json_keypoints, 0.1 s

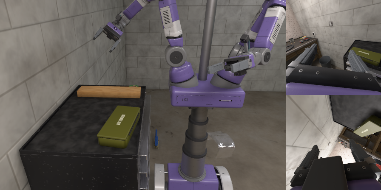R 45 -555 324, 77 -39 -50, -1 78 -63, 94. L 406 -39 306, 58 -81 -7, -78 -53 -33, 94. Camera 1139 -278 536, -91 -6 -42, -6 100 0
{"right": {"points": [-47.2, -508.3, 384.1, 46.2, -599.5, 359.6, 44.7, -510.7, 288.2]}, "left": {"points": [336.2, 58.5, 314.4, 361.5, -69.1, 287.3, 450.5, -8.5, 324.7]}}

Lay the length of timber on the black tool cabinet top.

{"right": {"points": [-48.6, -508.3, 371.8, 48.8, -592.4, 338.8, 30.3, -507.6, 264.9]}, "left": {"points": [336.2, 58.3, 314.4, 361.5, -69.3, 287.3, 450.5, -8.7, 324.7]}}
